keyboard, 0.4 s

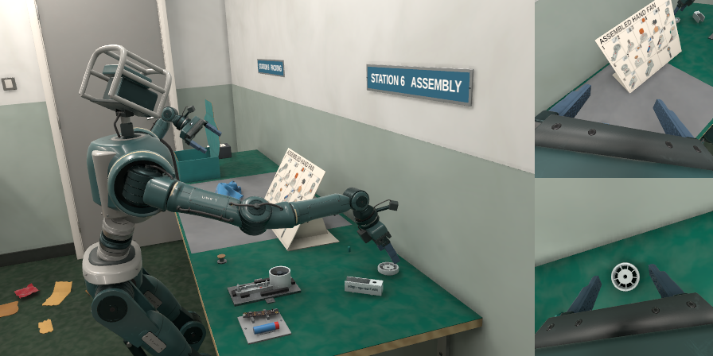R 319 629 1292, 47 88 10, 21 0 -98, 84. L -260 378 1915, 80 58 -18, -47 41 -78, 110. Base. Camera 694, -2 28 96, 100 7 0

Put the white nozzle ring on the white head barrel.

R> f3
